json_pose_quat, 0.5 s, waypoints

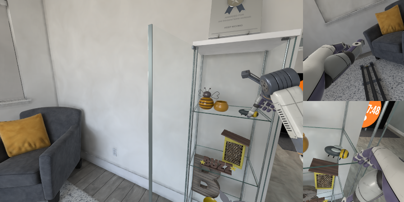R 496 -669 1287, 46 -15 -87, 13 -96 23, 94, tips 15 -8 124, 21 101 125, 4 102 126, -13 101 122, -28 101 104. L 521 441 971, 54 10 -83, -56 -70 -45, 17, tips 69 -88 86, 30 -116 117, 6 -124 124, -19 -116 119, -43 -99 102. Base. Head -20 12. Camera 138 -31 1445, 92 -33 -20, -33 -94 0
{"right": {"position": [0.496, -0.669, 1.287], "rotation": [0.100, 0.963, 0.090, 0.231], "gripper": 0.094, "thumb": [0.015, -0.008, 0.124], "index": [0.021, 0.101, 0.125], "middle": [0.004, 0.102, 0.126], "ring": [-0.013, 0.101, 0.122], "little": [-0.028, 0.101, 0.104]}, "left": {"position": [0.521, 0.441, 0.971], "rotation": [0.154, -0.889, 0.355, -0.244], "gripper": 0.017, "thumb": [0.069, -0.088, 0.086], "index": [0.030, -0.116, 0.117], "middle": [0.006, -0.124, 0.124], "ring": [-0.019, -0.116, 0.119], "little": [-0.043, -0.099, 0.102]}, "base": [0.000, 0.000, 0.000], "head": [-0.341, 0.201]}

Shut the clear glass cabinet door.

{"right": {"position": [0.459, -0.635, 1.213], "rotation": [0.094, 0.964, 0.090, 0.230], "gripper": 0.096, "thumb": [0.015, -0.012, 0.123], "index": [0.021, 0.106, 0.125], "middle": [0.004, 0.107, 0.125], "ring": [-0.013, 0.106, 0.122], "little": [-0.028, 0.104, 0.102]}, "left": {"position": [0.527, 0.430, 0.988], "rotation": [0.082, -0.871, 0.395, -0.279], "thumb": [0.069, -0.088, 0.087], "index": [0.030, -0.115, 0.117], "little": [-0.043, -0.099, 0.103]}, "head": [-0.342, 0.203]}
